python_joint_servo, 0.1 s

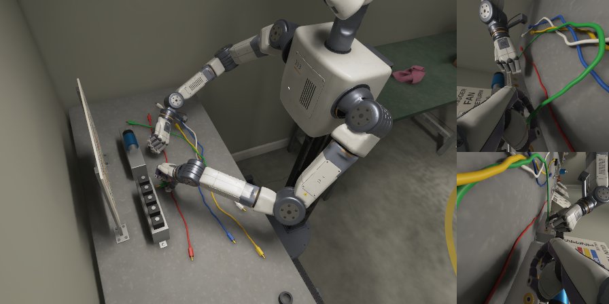R joints 22 47 -42 86 98 -24 -120, 606 -241 38, 80 2 -60, -2 100 0, 0, tips 17 40 106, 19 52 107, 7 44 68, -10 41 61, -21 40 55. L joints 35 10 -49 77 44 -50 -60, 598 -49 36, 49 0 -87, -1 100 0, 3, tips 17 -34 107, 19 -58 108, 6 -46 62, -10 -43 55, -22 -43 50. Torso joints 832. Base. Camera 716 612 1026, -32 -56 -76, -91 40 9
right.servo_j([0.377, 0.814, -0.737, 1.497, 1.702, -0.414, -2.100])
right.gripper.move(0.000)
right.move_thumb(0.017, 0.040, 0.106)
right.move_index(0.019, 0.052, 0.107)
right.move_middle(0.007, 0.044, 0.068)
right.move_ring(-0.010, 0.041, 0.061)
right.move_little(-0.021, 0.040, 0.055)
left.servo_j([0.610, 0.168, -0.851, 1.340, 0.764, -0.877, -1.048])
left.gripper.move(0.003)
left.move_thumb(0.017, -0.034, 0.107)
left.move_index(0.019, -0.058, 0.108)
left.move_middle(0.006, -0.046, 0.062)
left.move_ring(-0.010, -0.043, 0.055)
left.move_little(-0.022, -0.043, 0.050)
torso.move(0.832)
base.move(0.000, 0.000, 0.000)

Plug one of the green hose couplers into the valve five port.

right.move_thumb(0.018, 0.043, 0.105)
right.move_index(0.020, 0.050, 0.107)
right.move_middle(0.006, 0.044, 0.068)
left.servo_j([0.611, 0.165, -0.851, 1.338, 0.757, -0.874, -1.043])
left.gripper.move(0.000)
left.move_thumb(0.019, -0.044, 0.101)
left.move_index(0.020, -0.049, 0.104)
left.move_ring(-0.011, -0.043, 0.056)
base.move(0.000, 0.000, 0.001)
